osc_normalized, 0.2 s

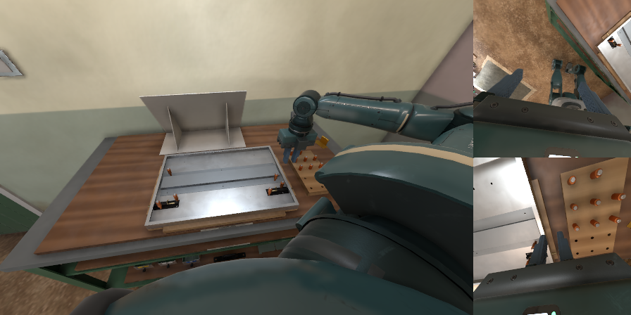R 303 -470 96, 0 1 -100, -51 -86 -1, 21. L 333 249 372, 0 0 -100, 0 -100 0, 110. Base. Head -39 42. Camera 94 -53 485, 58 -47 -67, -63 -78 0

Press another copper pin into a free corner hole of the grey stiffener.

[-0.108, -0.150, -0.018, 0.000, 0.000, 0.000, 0.62, 0.000, 0.000, 0.000, 0.000, 0.000, 0.000, -1.00, 0.000, 0.000, 0.000, 0.000, 0.000]
